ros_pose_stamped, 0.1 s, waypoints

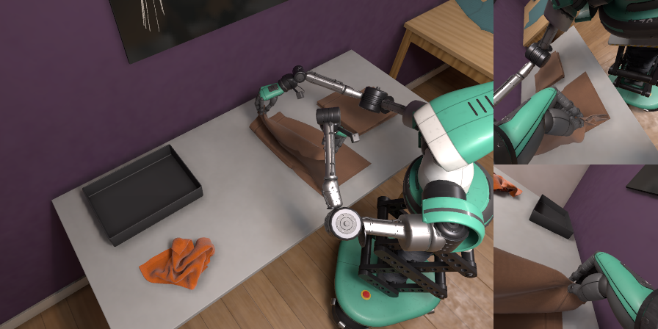R 721 -280 141, 22 12 -97, 86 45 25, 1, tips 15 37 126, 22 53 126, 3 52 127, -13 49 123, -28 49 109. L 413 -41 247, 12 20 -97, 51 83 23, 0, tips 16 -38 125, 21 -52 126, 3 -48 125, -12 -48 122, -28 -49 110. Base. Camera 483 834 1279, 16 -58 -80, -96 -26 0
right_pose: {position: {x: 0.7212, y: -0.2795, z: 0.1414}, orientation: {x: 0.513, y: 0.849, z: 0.111, w: 0.064}}
right_gripper: {position: 0.0008}
right_thumb: {thumb_x: 0.0155, thumb_y: 0.0366, thumb_z: 0.1256}
right_index: {index_x: 0.0217, index_y: 0.0529, index_z: 0.1264}
right_middle: {middle_x: 0.0030, middle_y: 0.0519, middle_z: 0.1266}
right_ring: {ring_x: -0.0132, ring_y: 0.0491, ring_z: 0.1227}
right_little: {little_x: -0.0278, little_y: 0.0490, little_z: 0.1090}
left_pose: {position: {x: 0.4127, y: -0.0406, z: 0.2473}, orientation: {x: 0.270, y: 0.956, z: 0.112, w: 0.032}}
left_gripper: {position: 0.0000}
left_thumb: {thumb_x: 0.0158, thumb_y: -0.0383, thumb_z: 0.1254}
left_index: {index_x: 0.0214, index_y: -0.0518, index_z: 0.1261}
left_middle: {middle_x: 0.0027, middle_y: -0.0485, middle_z: 0.1249}
left_ring: {ring_x: -0.0125, ring_y: -0.0475, ring_z: 0.1220}
left_little: {little_x: -0.0279, little_y: -0.0492, little_z: 0.1095}
base: {forward: 0.0000, left: 0.0000, turn_left: 0.000}

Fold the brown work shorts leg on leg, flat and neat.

right_pose: {position: {x: 0.7337, y: -0.2654, z: 0.1491}, orientation: {x: 0.513, y: 0.849, z: 0.112, w: 0.065}}
right_gripper: {position: 0.0000}
right_thumb: {thumb_x: 0.0221, thumb_y: 0.0844, thumb_z: 0.0974}
right_index: {index_x: 0.0178, index_y: 0.0247, index_z: 0.1123}
right_middle: {middle_x: 0.0053, middle_y: 0.0363, middle_z: 0.1180}
right_ring: {ring_x: -0.0124, ring_y: 0.0473, ring_z: 0.1211}
right_little: {little_x: -0.0277, little_y: 0.0489, little_z: 0.1090}
left_pose: {position: {x: 0.4227, y: -0.0269, z: 0.2474}, orientation: {x: 0.270, y: 0.955, z: 0.117, w: 0.034}}
left_thumb: {thumb_x: 0.0216, thumb_y: -0.0850, thumb_z: 0.0975}
left_index: {index_x: 0.0175, index_y: -0.0242, index_z: 0.1116}
left_middle: {middle_x: 0.0047, middle_y: -0.0375, middle_z: 0.1189}
left_ring: {ring_x: -0.0124, ring_y: -0.0479, ring_z: 0.1219}
left_little: {little_x: -0.0279, little_y: -0.0491, little_z: 0.1095}
base: {forward: -0.0005, left: -0.0007, turn_left: 0.000}
